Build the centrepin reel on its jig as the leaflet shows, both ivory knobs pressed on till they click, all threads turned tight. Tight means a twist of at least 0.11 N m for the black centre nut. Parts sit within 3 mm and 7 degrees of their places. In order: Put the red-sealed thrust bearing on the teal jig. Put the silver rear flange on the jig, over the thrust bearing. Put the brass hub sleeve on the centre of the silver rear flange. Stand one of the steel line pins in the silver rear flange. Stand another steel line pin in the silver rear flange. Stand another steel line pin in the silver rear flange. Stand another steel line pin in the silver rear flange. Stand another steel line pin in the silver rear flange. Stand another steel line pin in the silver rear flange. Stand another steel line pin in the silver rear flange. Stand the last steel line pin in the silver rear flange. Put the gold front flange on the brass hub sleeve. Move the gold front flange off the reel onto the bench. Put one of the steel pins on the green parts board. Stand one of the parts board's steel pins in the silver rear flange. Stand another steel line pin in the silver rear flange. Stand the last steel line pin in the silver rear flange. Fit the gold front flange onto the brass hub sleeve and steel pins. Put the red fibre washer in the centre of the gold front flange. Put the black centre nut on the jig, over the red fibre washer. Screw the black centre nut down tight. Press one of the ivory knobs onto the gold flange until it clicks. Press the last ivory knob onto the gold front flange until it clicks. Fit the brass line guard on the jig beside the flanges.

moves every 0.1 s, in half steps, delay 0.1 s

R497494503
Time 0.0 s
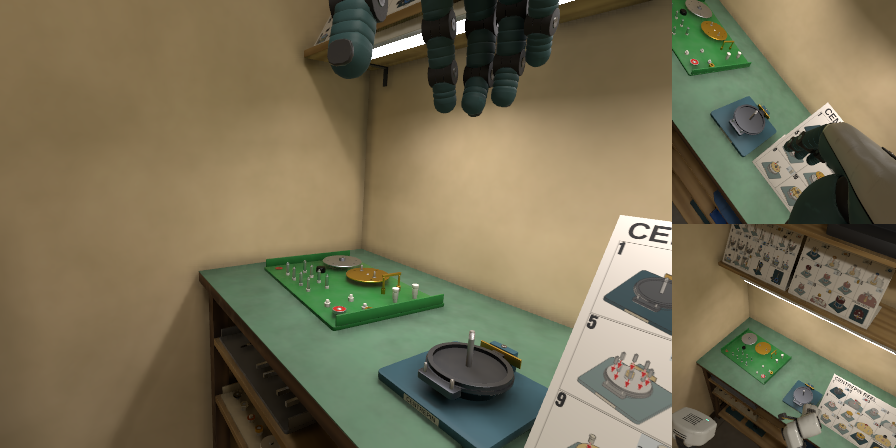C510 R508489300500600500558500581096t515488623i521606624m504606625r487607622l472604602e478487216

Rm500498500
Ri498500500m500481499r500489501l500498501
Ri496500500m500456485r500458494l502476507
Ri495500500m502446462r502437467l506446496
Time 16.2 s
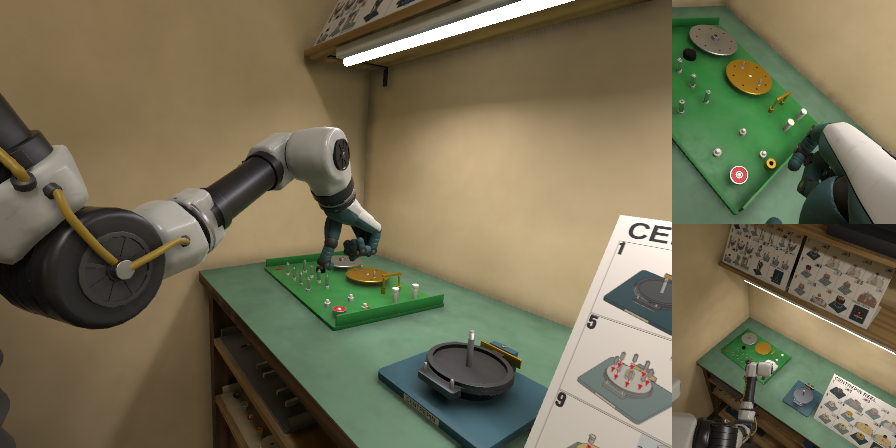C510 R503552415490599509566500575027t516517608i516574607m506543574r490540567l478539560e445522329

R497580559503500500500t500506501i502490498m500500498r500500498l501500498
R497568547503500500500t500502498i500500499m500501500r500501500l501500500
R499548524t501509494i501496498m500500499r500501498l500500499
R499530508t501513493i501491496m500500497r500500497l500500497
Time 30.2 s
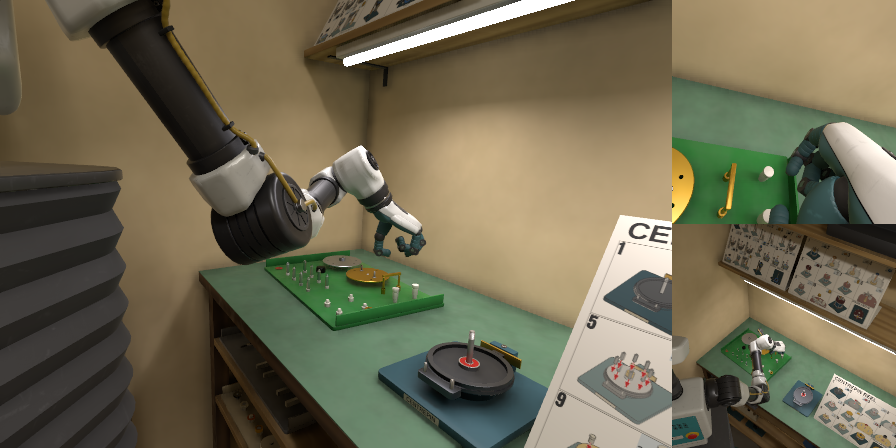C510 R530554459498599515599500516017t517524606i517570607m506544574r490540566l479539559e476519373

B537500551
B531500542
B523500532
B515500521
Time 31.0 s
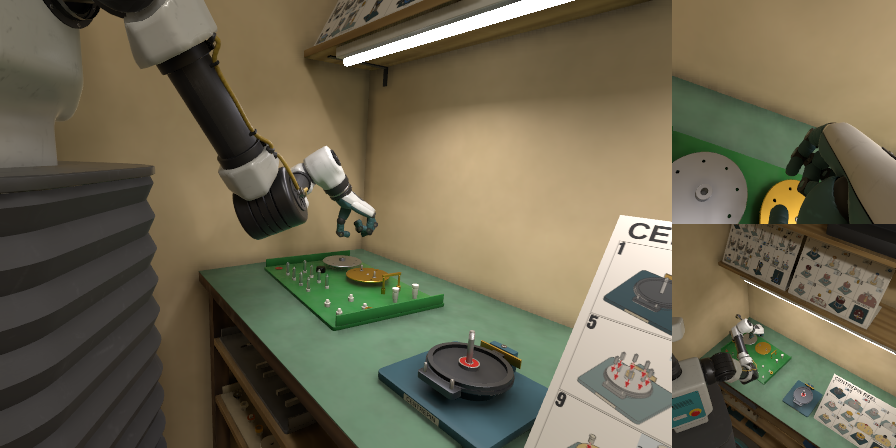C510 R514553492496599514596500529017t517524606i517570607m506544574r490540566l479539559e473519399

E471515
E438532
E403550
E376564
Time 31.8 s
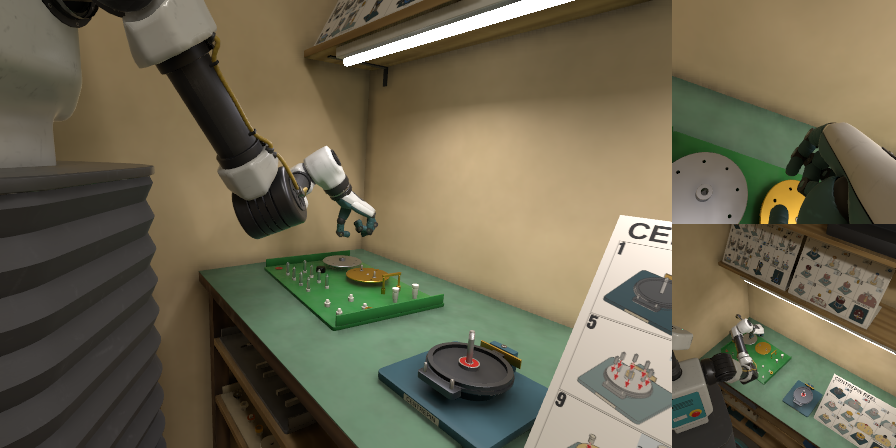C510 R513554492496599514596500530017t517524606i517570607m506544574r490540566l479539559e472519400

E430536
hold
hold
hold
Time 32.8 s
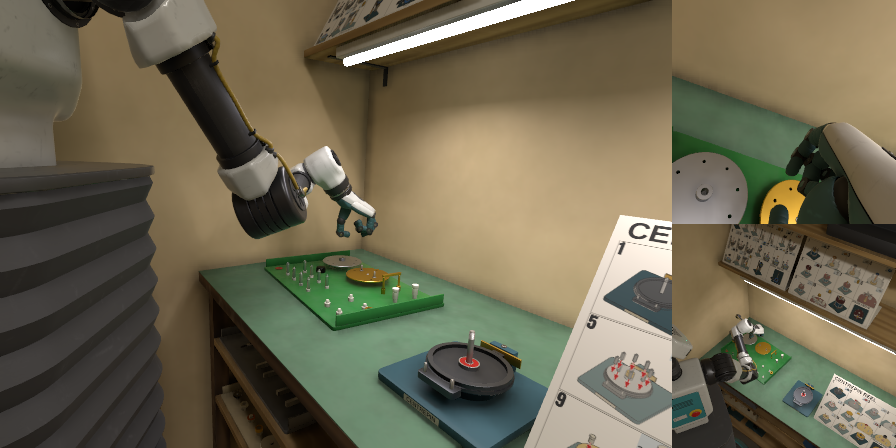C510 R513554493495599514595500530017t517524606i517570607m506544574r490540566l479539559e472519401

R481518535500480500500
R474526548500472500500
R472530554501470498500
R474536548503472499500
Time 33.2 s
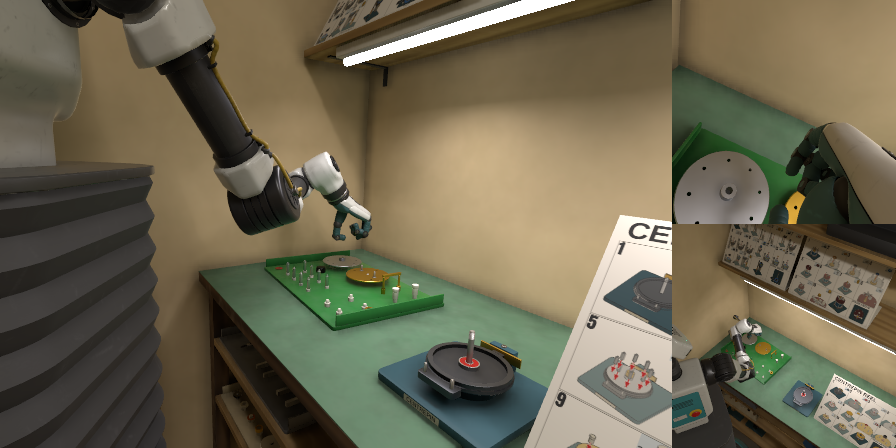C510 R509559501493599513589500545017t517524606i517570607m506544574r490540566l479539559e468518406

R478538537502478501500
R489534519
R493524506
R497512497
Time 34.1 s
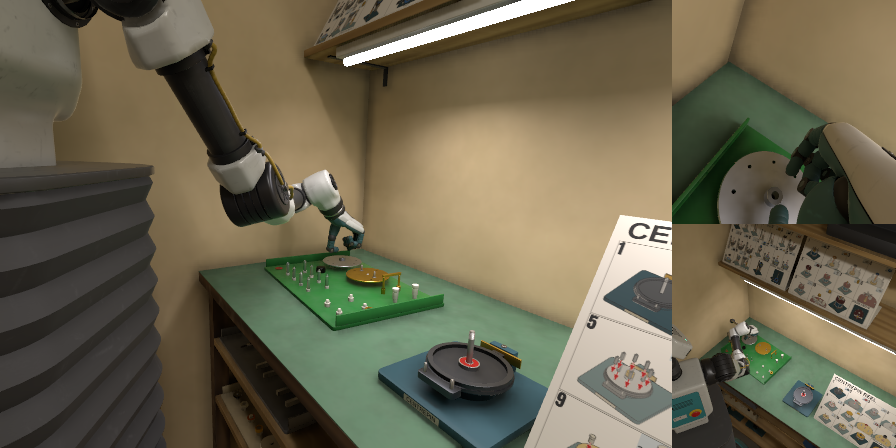C510 R506568507492599512583500555017t517524606i517570607m506544574r490540566l479539559e465517410

R500510500
R500518500
R498524499
R498522499
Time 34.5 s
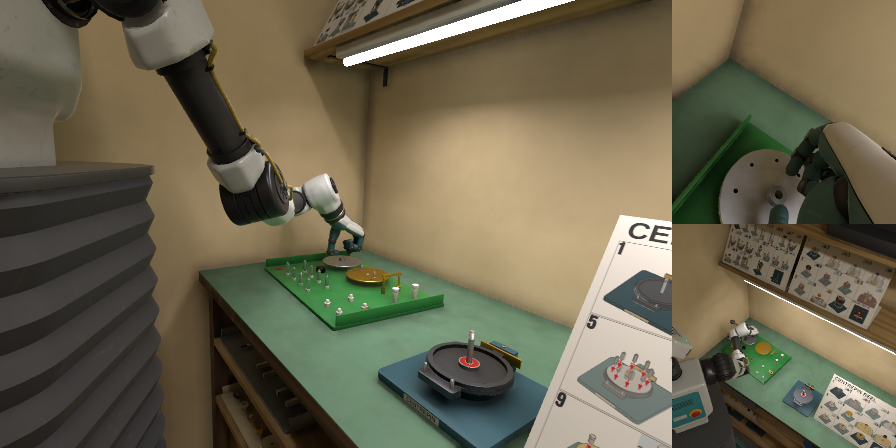C510 R506571508491599512583500555017t517524606i517570607m506544574r490540566l479539559e464516411

R499516497
R499506497
hold
hold
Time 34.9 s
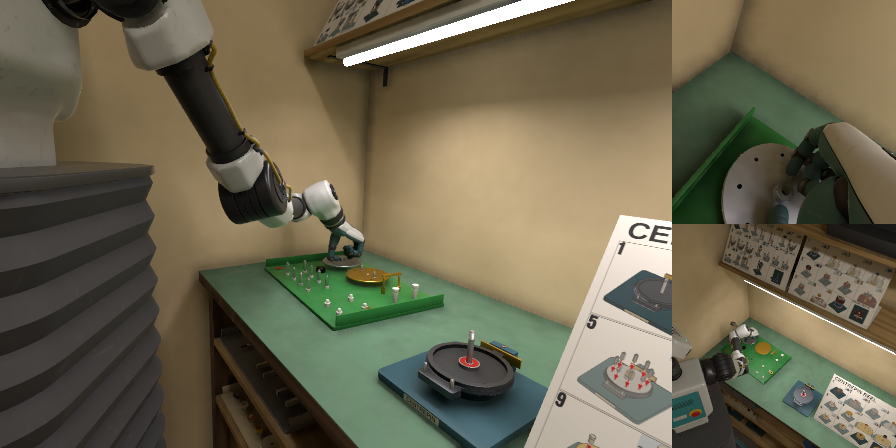C510 R506574508492599513583500555017t517524606i517570607m506544574r490540566l479539559e463516411

Rt501505500i501495500
hold
Ri500495500
Ri500495500
Rt500501500i500495500
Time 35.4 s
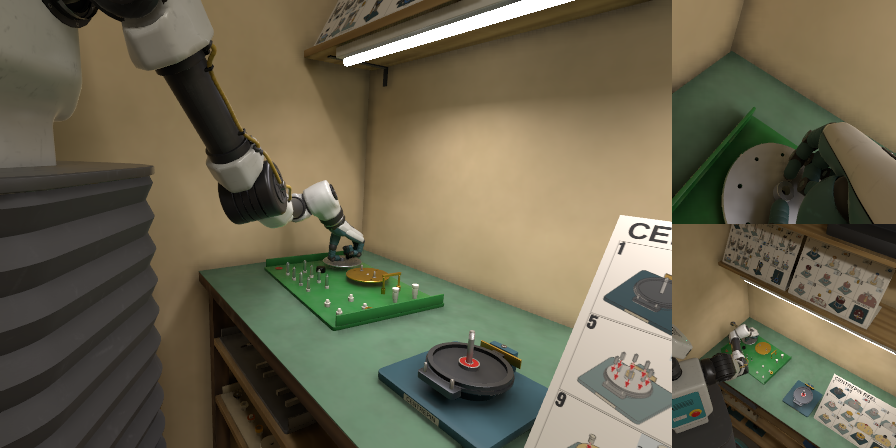C510 R506574507492599513583500555010t518529606i518564608m506544574r490540566l479539559e463516411

Rt500502500i501495500
Rt500503500i501495500
Rt500501499i500498499
Rt501505497i501495496m500500498r500500498l500500499
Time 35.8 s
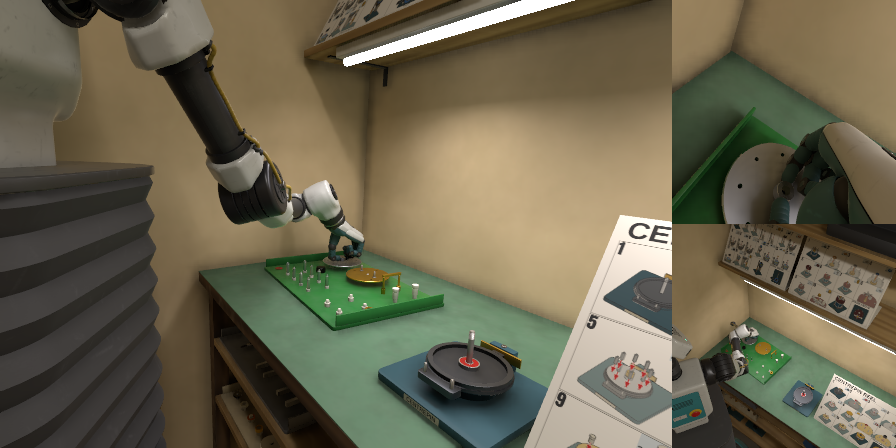C510 R506574507492599513583500555007t518530607i518560608m506544574r490540566l479539559e463516411

Rt501510495i502491494m500500497r500500497l500500497
R498496499t501510495i502490494m500500497r500500497l501500497
Rt501511495i502488494m500500497r500500497
Rm500500497r500500497l501501498
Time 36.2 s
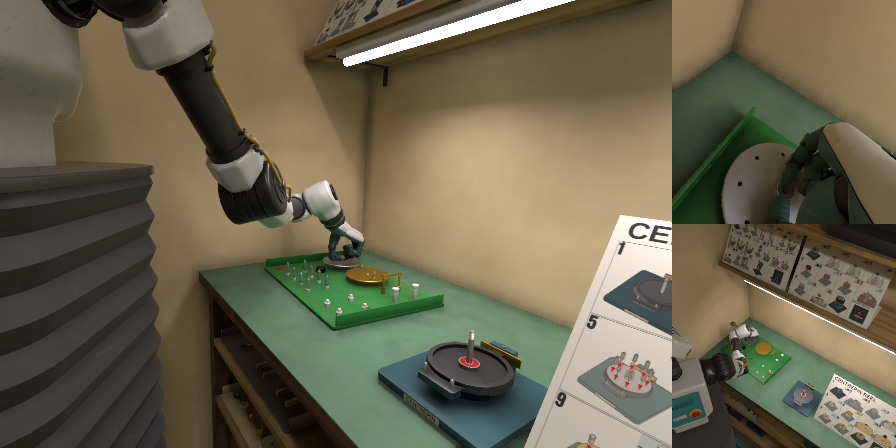C510 R506574507492599512583500555005t518532606i518560608m506544570r490540562l479539556e463516411

Rm500500497r500500497l500500498
Rm500500497r500500497l500500498
Rm500500497r500500497l500500498
R498492499
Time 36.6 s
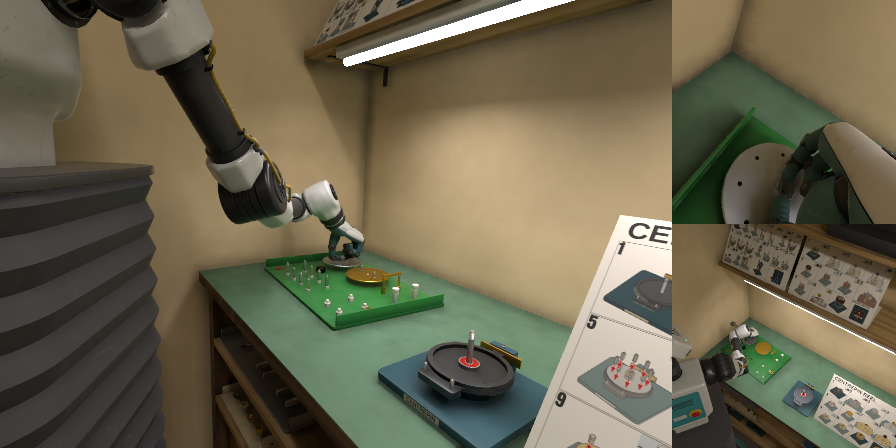C510 R506574507492599513583500555005t518532606i519560608m506544566r491540559l479540553e463516411

R498484499m500500497r499501498l500501498
R498470499
R498452499501498498500
R499442497m500501499r500502499l500501499
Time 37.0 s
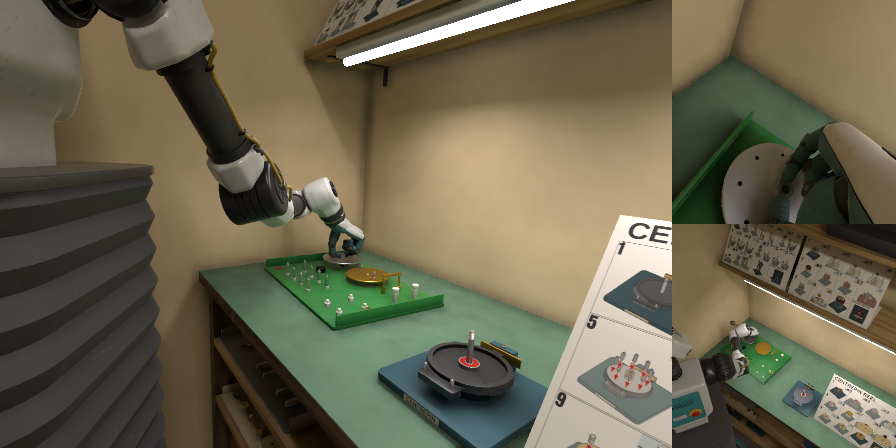C510 R506570508492599513583500555005t518532606i519560608m506544563r490541557l478540552e464516411

R500436496
R499444497
R496456499
R496474499
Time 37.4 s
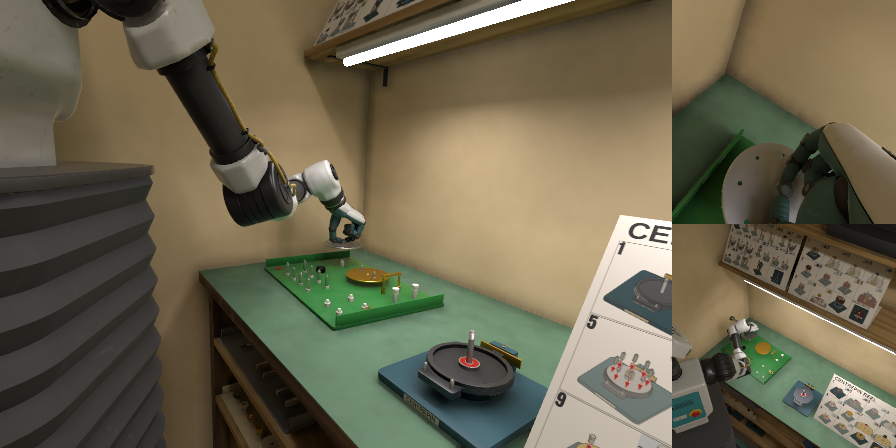C510 R506560508492599513583499556005t518532606i519560608m506545563r490542556l478541551e466516410

hold
hold
hold
B500501497
B499505487
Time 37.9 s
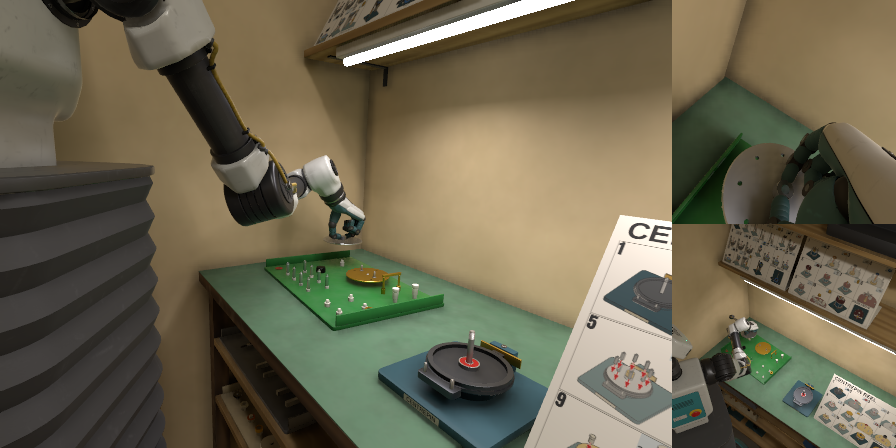C510 R506559508492599513583500556005t518532606i519560608m506545563r490542556l478541551e466516409

B498511471
B496518456
B495523443
B495527434
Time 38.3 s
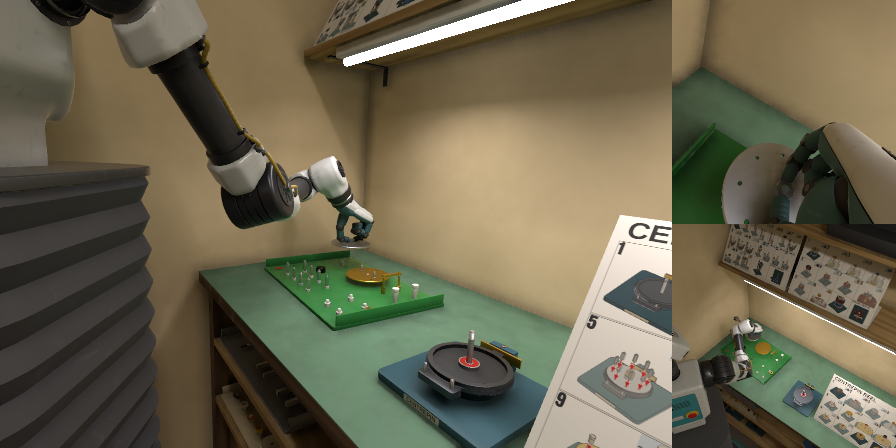C510 R514559495493599513588500548005t518532606i519560608m506545563r490542556l478541551e464516399

B495529427
B495530424
B495529425
R500496500 B495528430
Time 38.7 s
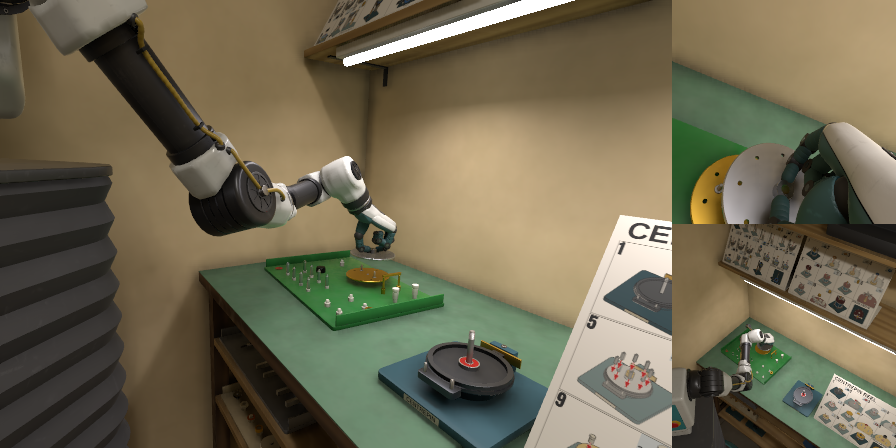C510 R527559465496599514596500528005t518532606i519560608m506545563r490542556l478541551e458516381

B495524438
B496520448
B497515461
B498509478
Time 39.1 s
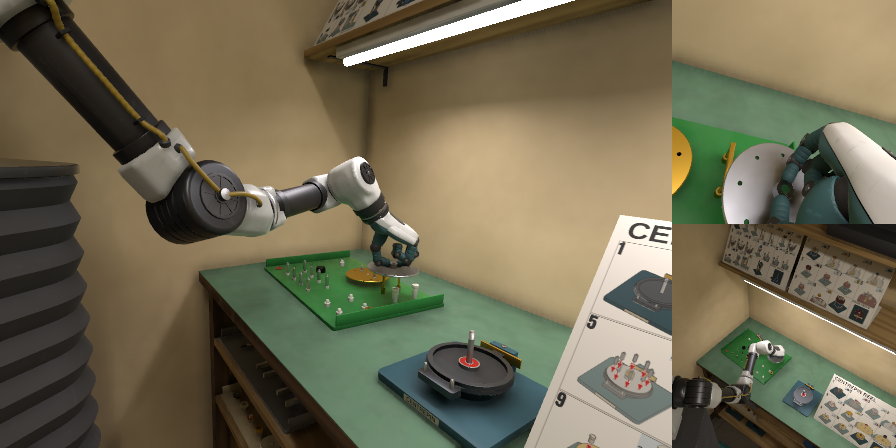C510 R532558439499599515599499512005t518532606i519560608m506545563r490542556l478541551e452516369

hold
hold
hold
hold
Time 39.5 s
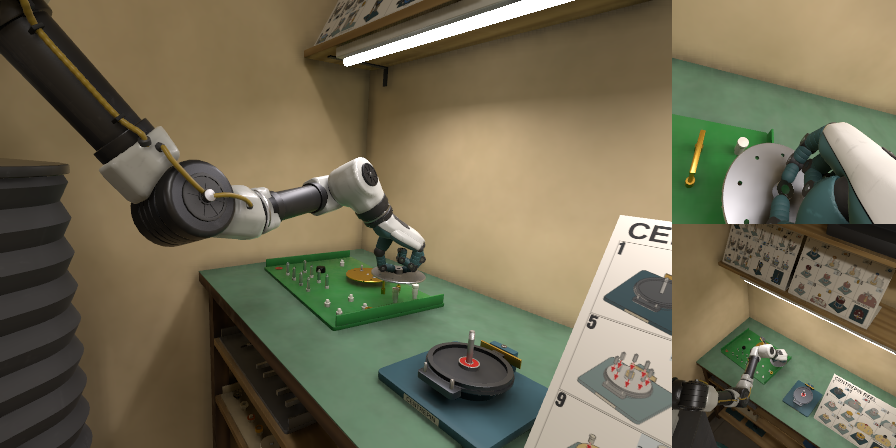C510 R533559435499599515600500509005t518532606i519560608m506545563r490542556l478541551e451516368

hold
hold
hold
hold
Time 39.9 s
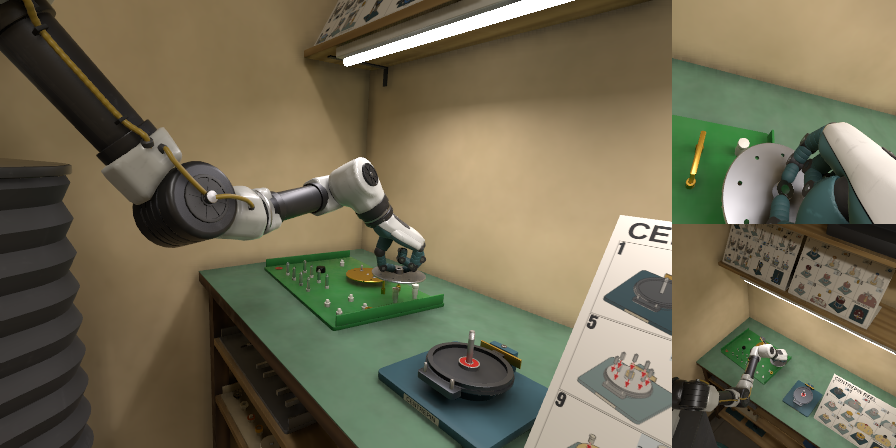C510 R533558435499599515600499509005t518532606i519560608m506545563r490542556l478541551e451516368

hold
hold
hold
R498494488500504500500
R502492475500510500500
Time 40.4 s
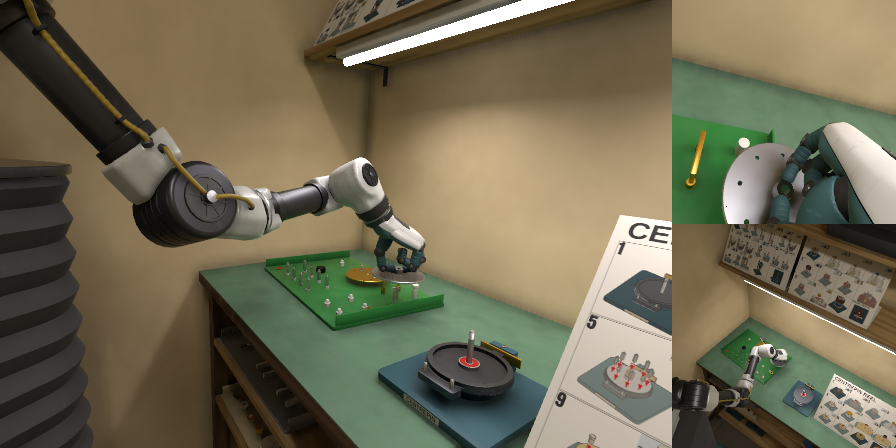C510 R533559435499599515600500509005t518532606i519560608m506545563r490542556l478541551e451516368

R507488450498520500500
R512486432498530500500
R514484415498538500500
R517482407498540500500
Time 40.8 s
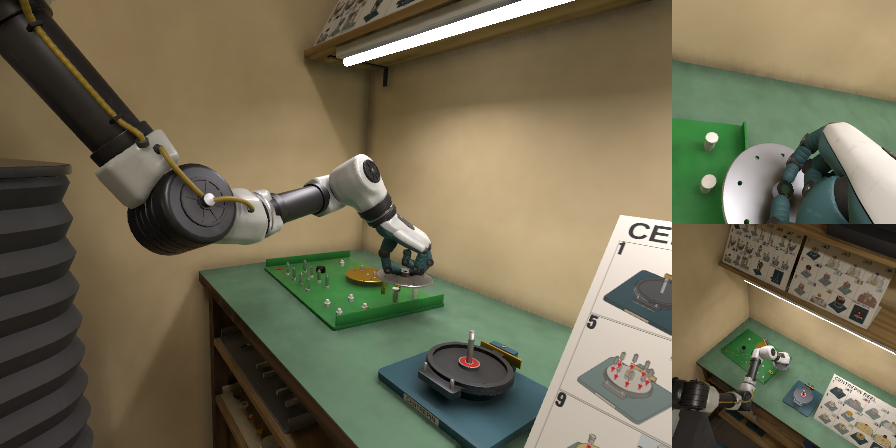C510 R536557423501599514600500490005t518532606i519560608m506545563r490542556l478541551e453517361

R518480402498542500500t500510495i502487492
R518482402500542500500
R516482403500542500500
R516482405500542500500
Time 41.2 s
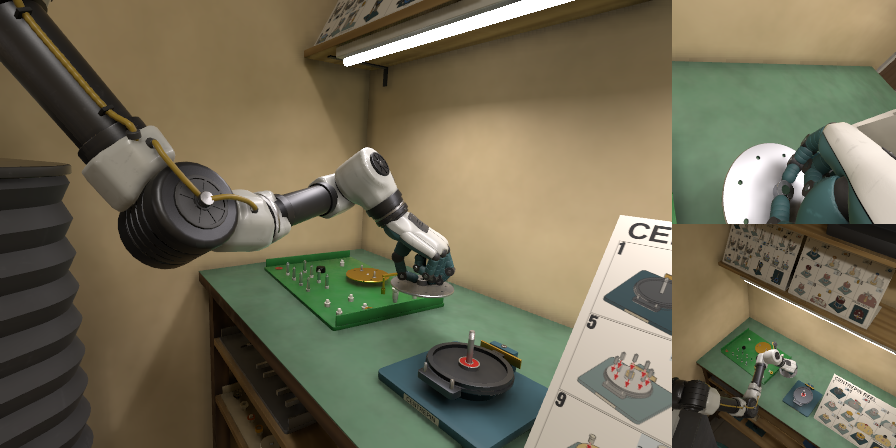C510 R540554404505599513593500463005t518532606i518560608m506545563r490542556l478541551e457516349

R518482404500542500500
R518482404500542500500
R518484402500542500500
R516484405500542500500
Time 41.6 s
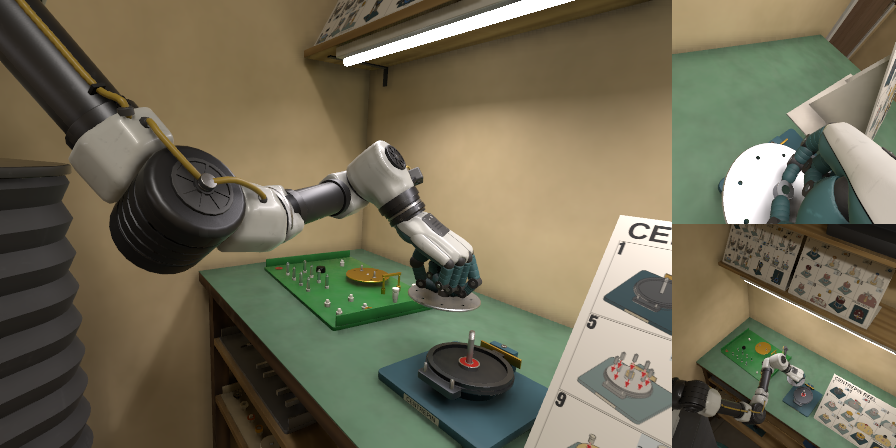C510 R544552385509599512579500438005t518532606i518560608m506545563r490542556l478541551e462511337

R515490411500540500500
R513496423500534498500
R509508450500522500500
R503516477
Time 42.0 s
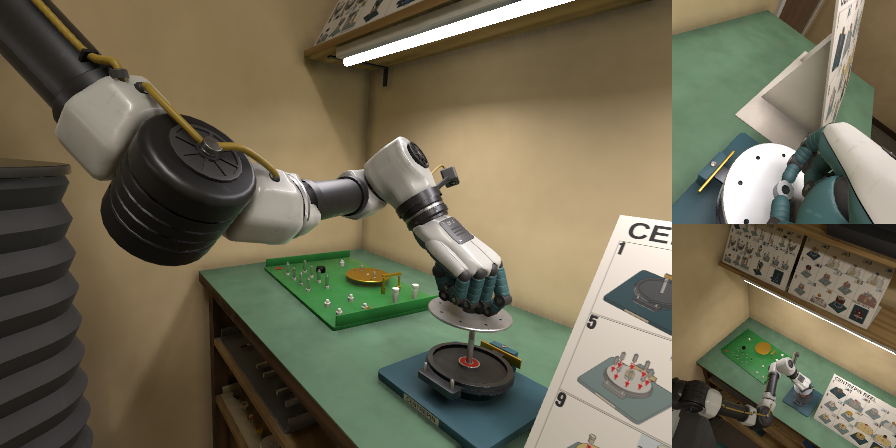C510 R547552370512599510563500422005t518532606i518560608m506545563r490542556l478541551e466506328

R499514496500502500500
R498508500
R498500500
hold
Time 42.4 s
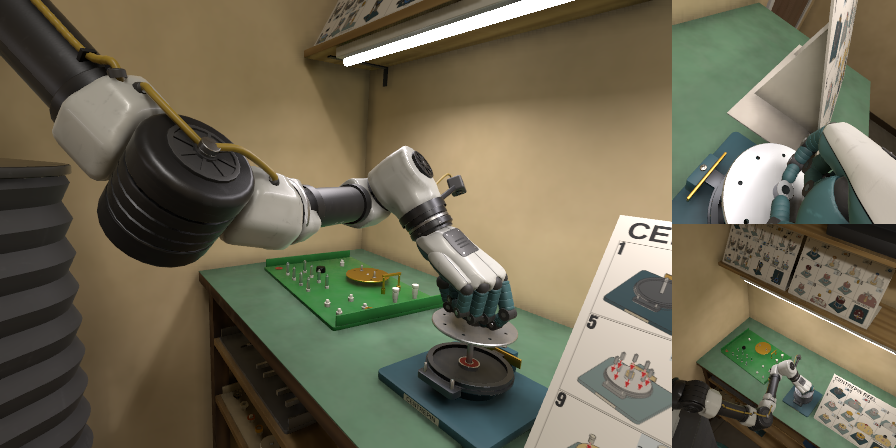C510 R547554369512599510562500422005t518532606i518560608m506545563r490542556l478541551e465507329

hold
R496496501500498500500
R496498501500492500500
R496500501500490500500
R498502500
R498502500
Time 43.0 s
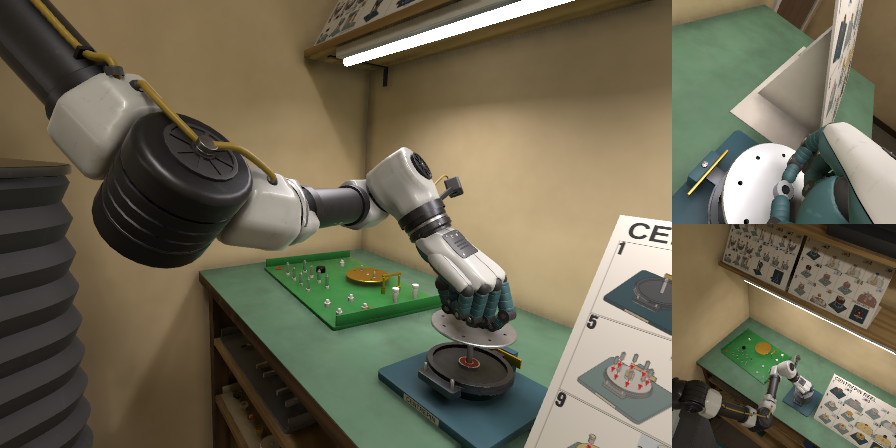C510 R547555369511599510565500424005t518532606i518560608m506545563r490542556l478541551e465507327

R498504500
R498506502
R498508502
R498508500
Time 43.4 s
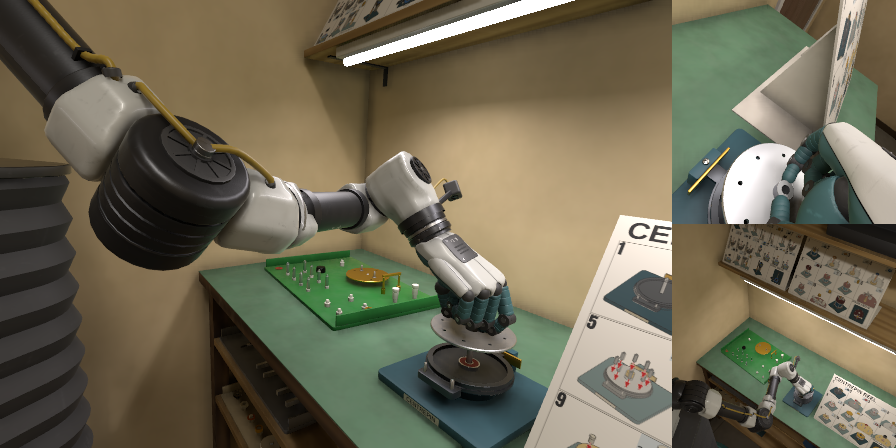C510 R547557369511599510566500424005t518532606i518560608m506545563r490542556l478541551e464508328

R498508500
R498508500
R498508500
R498508500
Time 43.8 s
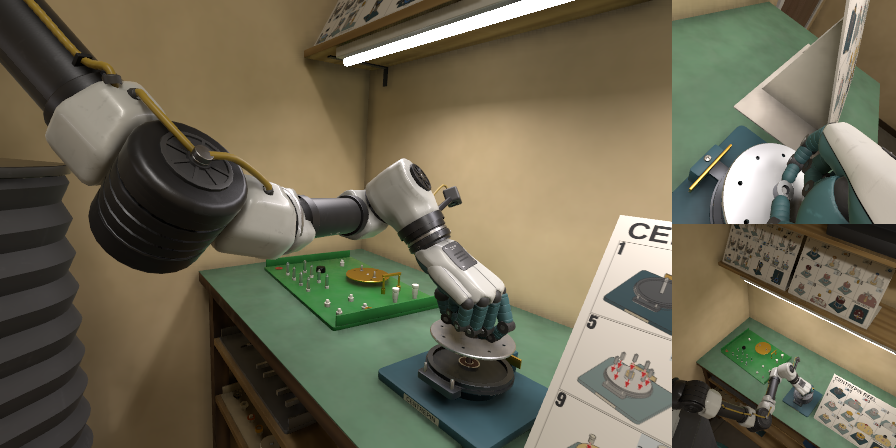C510 R547559369511599510566500424005t518532606i518560608m506545563r490542556l478541551e464509329

R498508500
R496508501
R496508501
R498506500
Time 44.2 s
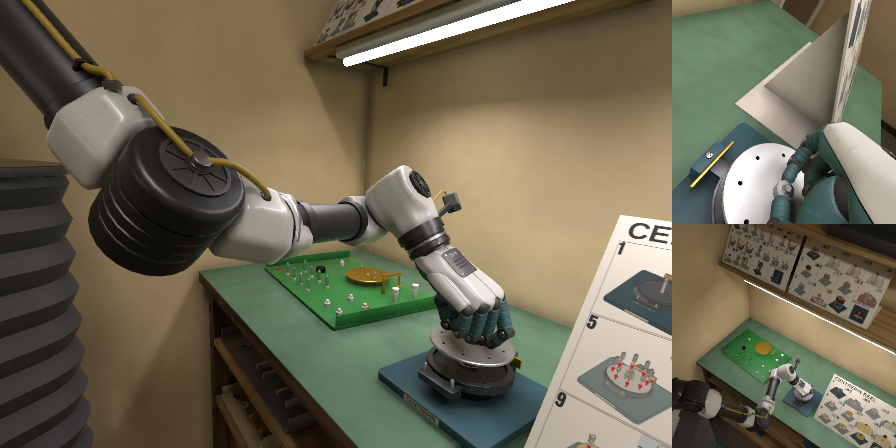C510 R547561369511599510566500425005t518532606i518560608m506545563r490542556l478541551e463510330

R498506500
R498506500
R498508500
R498508500
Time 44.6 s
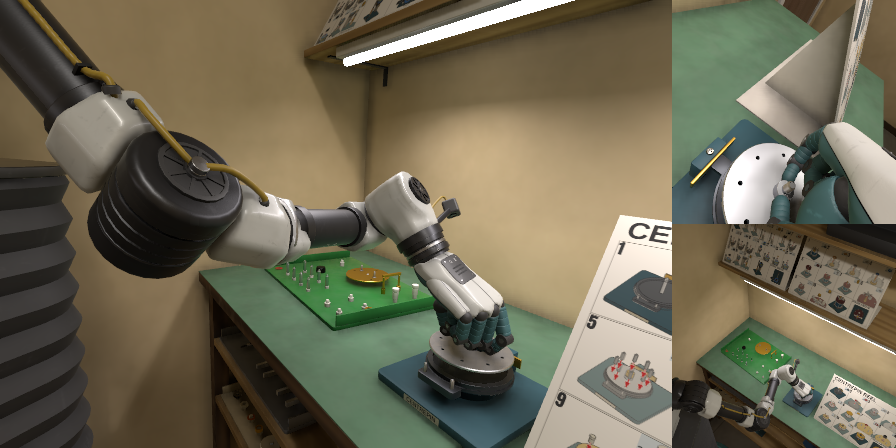C510 R547564369511599510566500425005t518532606i518560608m506545563r490542556l478541551e462510331

R498508500
R498508500
R498508500
R496506501
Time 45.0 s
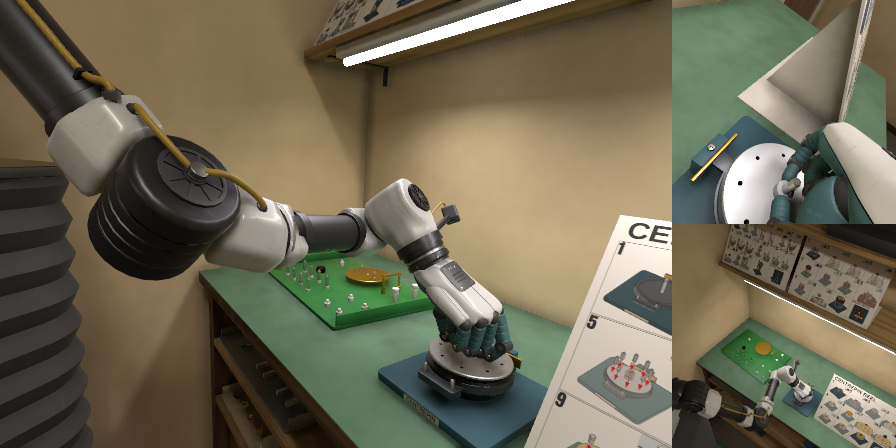C510 R547566369511599510566500425005t518532606i518560608m506545563r490542556l478541551e461511332

R498506500
R498504500
hold
hold
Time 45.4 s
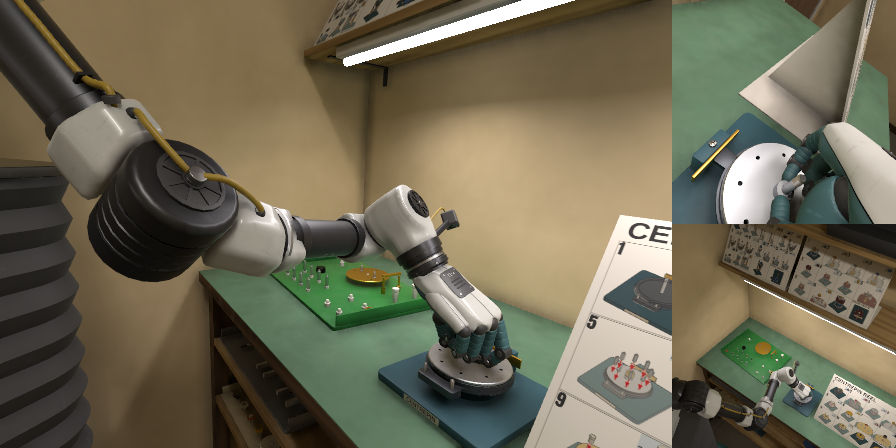C510 R547567369511599510566500425005t518532607i518560608m506545563r490542556l478541551e461512333

R498500500t499505498i501493497
Rt500500501i500499500
Rt500498500i500502500
Rt500495501i499504500
Rt499493499i499509500m500499503r500499502l500499501
Rt499493500m500499507r500497503l501497503
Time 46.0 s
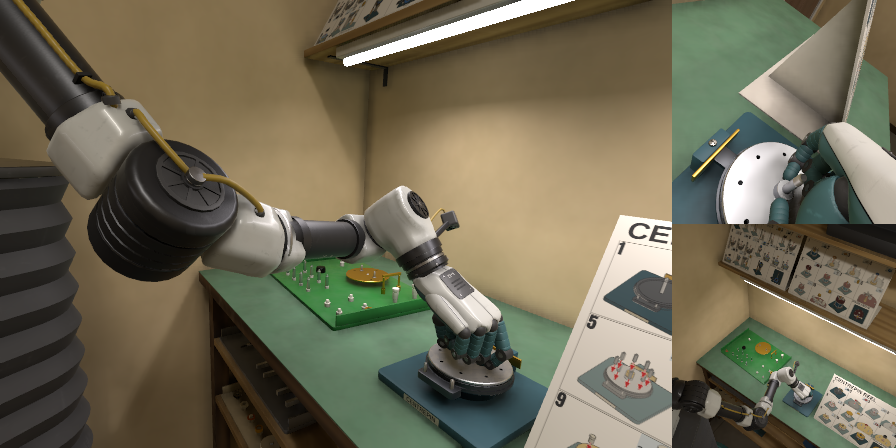C510 R547568369511599510566500425012t518527607i517565608m506544563r490542557l478541551e461512333

Rt499494500i500504500m500498507r500499506l501498505
Rt500498500m500500506r500499504
Rm500500505l500500502
Rt500502499i500498499r500500504l500500504
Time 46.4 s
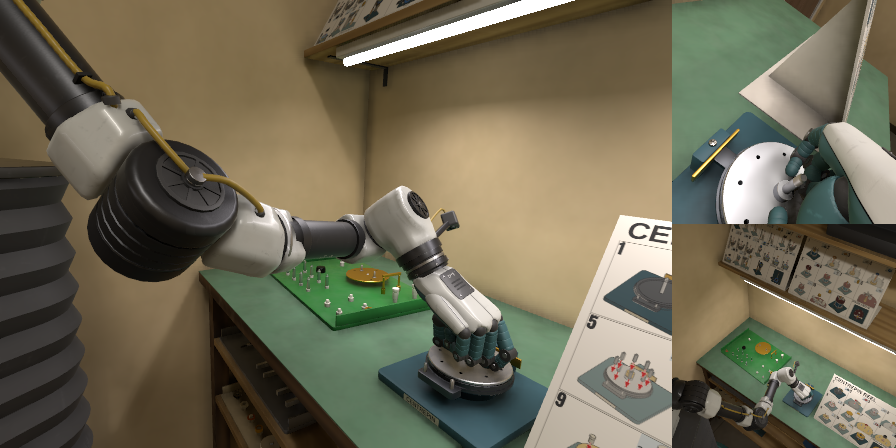C510 R547568369511599510566500425018t517523607i517569608m506543572r490540562l479539556e461512333

Rt500505499i501495498m500501500r500500502l500500502
Rt500508498i501492497m500500497r500501498l501501499
Rt500500501i500502501m500500501r500500502l500500501
Rt500498501i499505502m500500502r500500502
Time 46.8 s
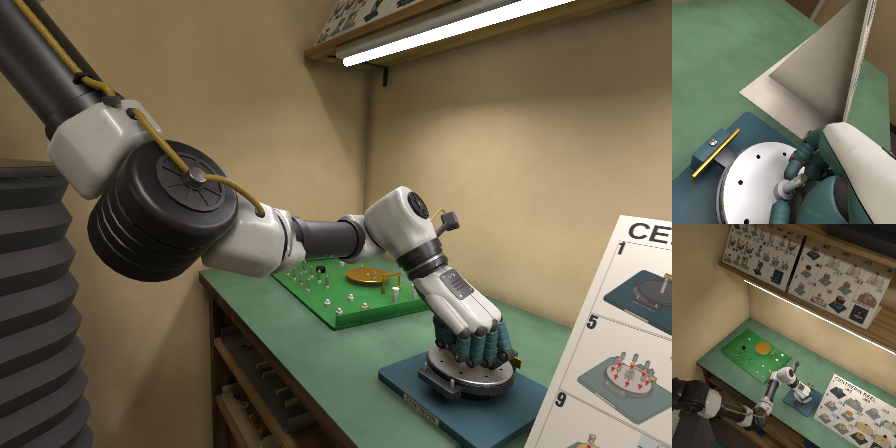C510 R547568369511599510566500425010t517528605i518564606m506543572r490540563l479539557e461512333

R498488500l500500502
R496478501m500500501r500500501
R498460500
R498444500
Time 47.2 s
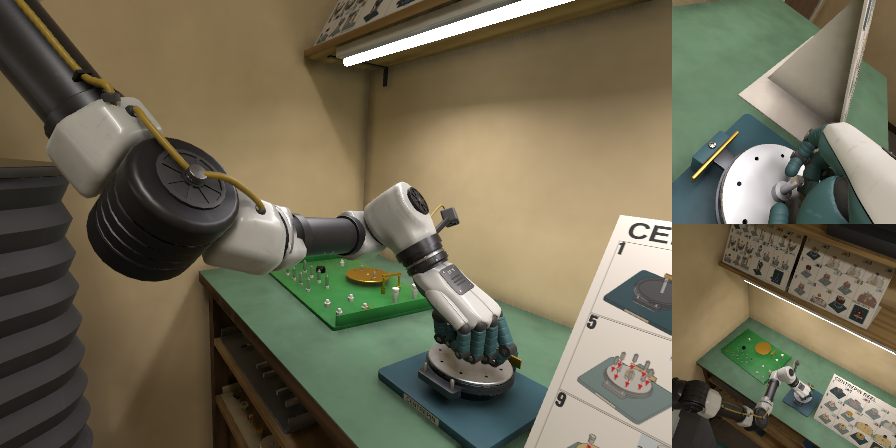C510 R547565369511599510566500424016t517526606i517569608m506543574r490540566l479539559e462511331

R498434500
R498436500
R498450500
R498466500
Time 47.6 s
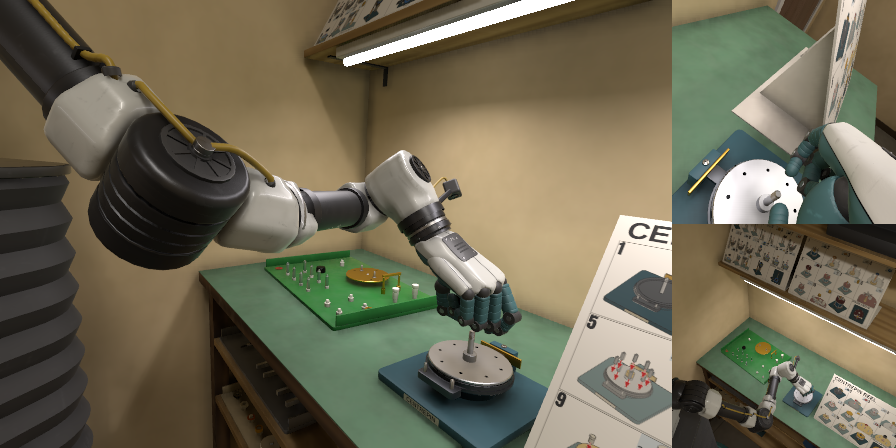C510 R547553369512599510566500425016t517526606i517569608m506543574r490540566l479539559e466506327

hold
R498492500
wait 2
Rt500499501i499501502
Rt501494509i498508511
Rt501483516i498522516
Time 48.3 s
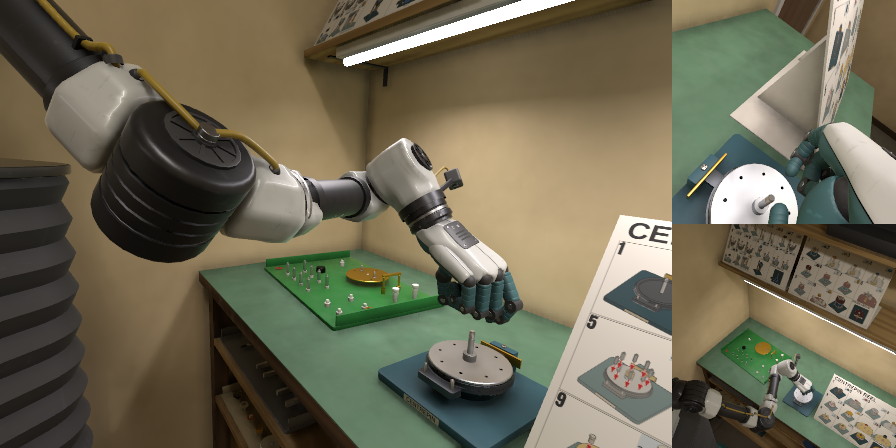C510 R547552369511599510566500425017t517525607i517570610m506543574r490540566l479539559e466505326

Rt501472515i499529512
Rt499473507i500522504
Rt499480501i501510500
Rt497490499i500506499
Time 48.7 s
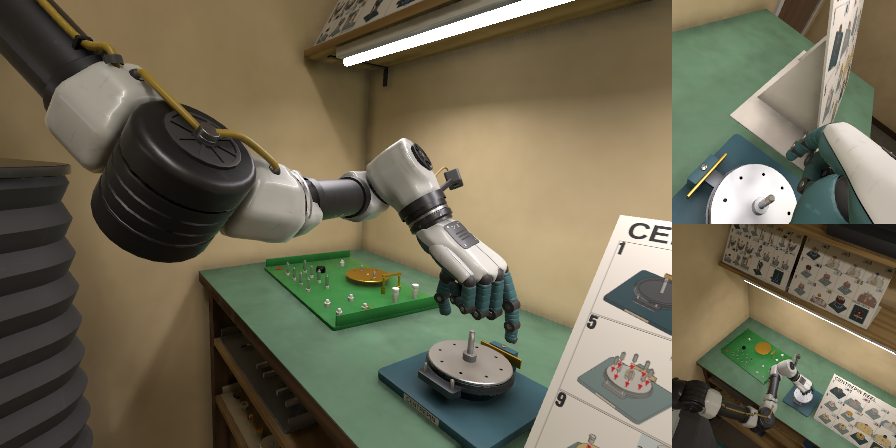C510 R547552369511599510566500425063t518495624i515601625m506543574r490540566l479539559e466505326

hold
hold
R495498507498496500500t499502500i500496501
R492498513498492500500t499511501i500483502
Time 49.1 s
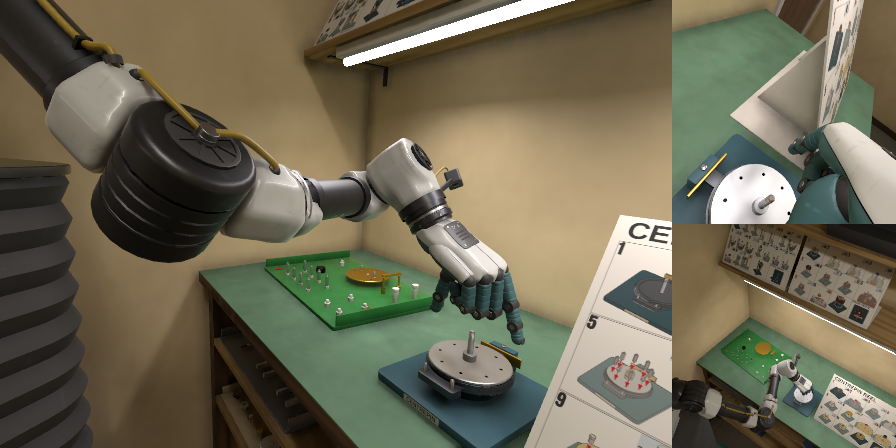C510 R547552370511599510566500425070t515489623i515604624m506543574r490540566l479539559e466505326

R486500526496482499500t500516501i500484501
R479502537496474499500t500515501i500488500
R475506548494466499500t500513500i500489500
R473506552494464499500t500513500i500488500
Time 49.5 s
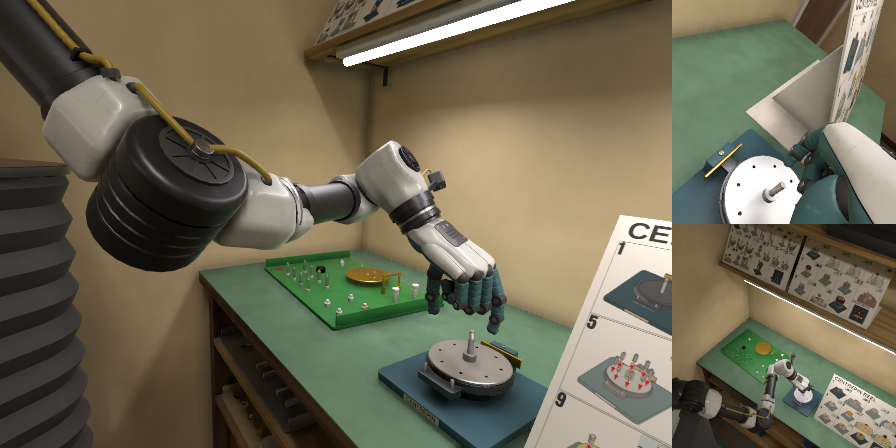C510 R543553376510599508577498436042t515507625i515585625m506543574r490540566l479539559e463509328

R472508555494462501500t500513500i500488500
R470506555494462501500t500511500i500488500
R472506555494460501500t500509500i500495500
R472506555496460499500t500503500i500498500
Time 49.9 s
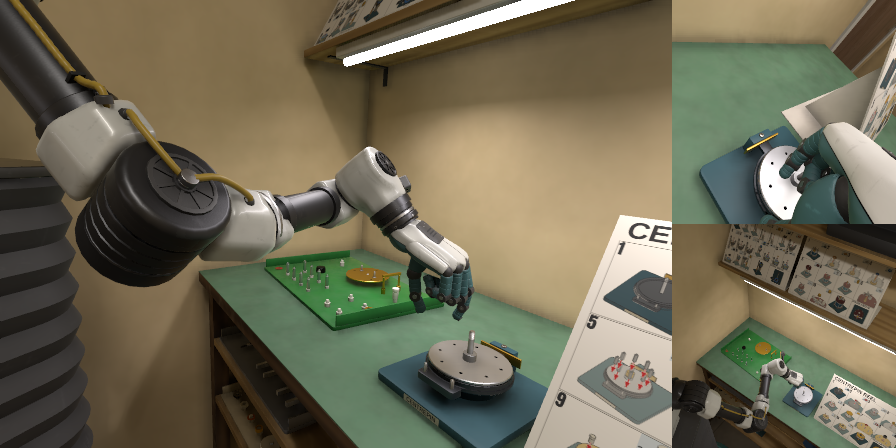C510 R538555386508600506591496458021t515521625i515571626m506543574r490540566l479539559e459513331

R472506555496460501500t501503499i501493499m500500499r500500499
R470506555496462501500t500503500i500497500m500501500r499500500
R472506555496462501500t501507499i501494499m500500499r500500499
R472508555496462501500t500501500i500501500m500500501r500500501
